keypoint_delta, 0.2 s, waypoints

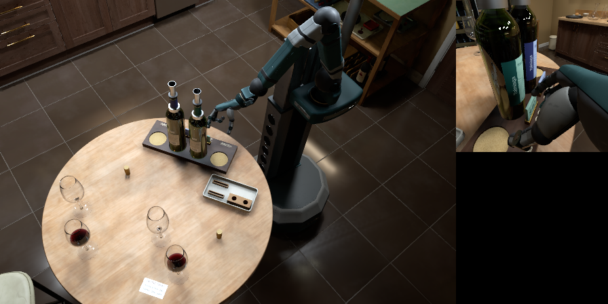R 19 1324 1065, -22 75 -62, -94 0 34, 50, tips 15 3 125, 15 91 126, 6 43 74. Base. Camera 1451, 4 81 58, 100 -4 0

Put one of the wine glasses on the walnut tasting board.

R527493466514492491503493485t500500500i500500500m500500499 B500500500
